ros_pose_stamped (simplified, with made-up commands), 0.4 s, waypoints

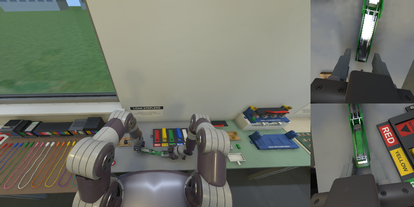R 331 -79 19, 13 71 -69, 99 -17 1, 33. L 363 109 49, 0 -1 -100, -99 16 0, 48. Base. Camera 24 -2 893, 71 -2 -70, -3 -100 0
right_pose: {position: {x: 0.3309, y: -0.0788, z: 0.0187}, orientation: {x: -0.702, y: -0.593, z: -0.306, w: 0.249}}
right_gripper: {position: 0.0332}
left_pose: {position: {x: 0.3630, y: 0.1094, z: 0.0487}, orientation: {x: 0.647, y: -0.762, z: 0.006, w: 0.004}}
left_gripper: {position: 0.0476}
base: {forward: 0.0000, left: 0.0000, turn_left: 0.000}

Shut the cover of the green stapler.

right_pose: {position: {x: 0.3313, y: -0.0786, z: 0.0182}, orientation: {x: -0.702, y: -0.593, z: -0.306, w: 0.249}}
right_gripper: {position: 0.0002}
left_pose: {position: {x: 0.3635, y: 0.1158, z: 0.0230}, orientation: {x: 0.647, y: -0.762, z: 0.000, w: -0.001}}
left_gripper: {position: 0.0266}
base: {forward: -0.0002, left: 0.0000, turn_left: 0.000}
